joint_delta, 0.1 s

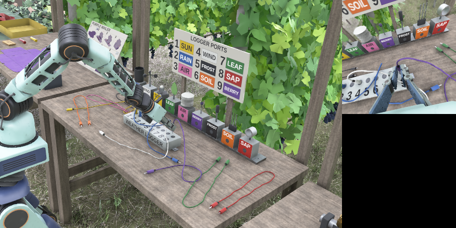R joints 62 42 43 115 21 -7 -58, 617 -202 106, 70 -1 -71, -1 -100 0, 11. Torso joints 367. Base. Camera -387 -1300 922, 60 66 -45, 75 -66 5

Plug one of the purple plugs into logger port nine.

R505512505500492492498489 B500500500
